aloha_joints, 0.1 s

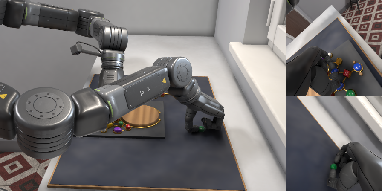R joints 84 11 -75 60 53 -60 31, 691 -13 6, 0 0 -100, 94 34 0, 9, tips 18 29 106, 18 64 108, 6 43 74, -10 40 66, -22 39 59. L joints 78 35 -74 109 87 -63 -20, 430 18 19, -1 0 -100, -4 100 0, 2, tips 17 -35 106, 18 -58 108, 6 -45 63, -10 -43 56, -22 -41 51. Torso joints 184. Base. Camera 556 -702 491, -3 88 -48, 100 4 1
[1.356, 0.619, -1.296, 1.896, 1.512, -1.100, -0.351, 0.02, 0.017, -0.035, 0.106, 0.018, -0.058, 0.108, 0.006, -0.045, 0.063, -0.010, -0.043, 0.056, -0.022, -0.041, 0.051, 1.466, 0.195, -1.304, 1.045, 0.917, -1.044, 0.539, 0.10, 0.018, 0.029, 0.106, 0.018, 0.064, 0.108, 0.006, 0.043, 0.074, -0.010, 0.040, 0.066, -0.022, 0.039, 0.059, 0.184, 0.000, 0.000, 0.000]

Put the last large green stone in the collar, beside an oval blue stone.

[1.355, 0.620, -1.296, 1.897, 1.508, -1.098, -0.353, 0.00, 0.018, -0.040, 0.105, 0.020, -0.052, 0.105, 0.006, -0.045, 0.063, -0.011, -0.043, 0.056, -0.022, -0.041, 0.051, 1.466, 0.195, -1.304, 1.045, 0.917, -1.044, 0.539, 0.09, 0.018, 0.031, 0.106, 0.018, 0.063, 0.108, 0.006, 0.044, 0.074, -0.010, 0.040, 0.066, -0.021, 0.039, 0.059, 0.184, 0.000, 0.000, 0.000]
